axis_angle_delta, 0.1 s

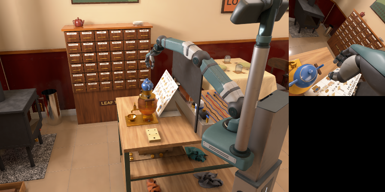R 807 -52 434, 0 0 -100, 100 -9 0, 31, tips 15 24 124, 21 70 125, 4 70 125. Base. Camera -423 1030 974, 69 -58 -43, -64 -77 -1

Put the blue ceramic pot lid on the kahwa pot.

position: -2.2 0.1 0.0; rotation: 0.71 -0.20 0.67 0.1; gripper: 7.8; thumb: 0.0 -2.7 0.0; index: 0.0 2.6 0.0; middle: 0.0 2.5 0.0
base: 0.0 0.0 0.0
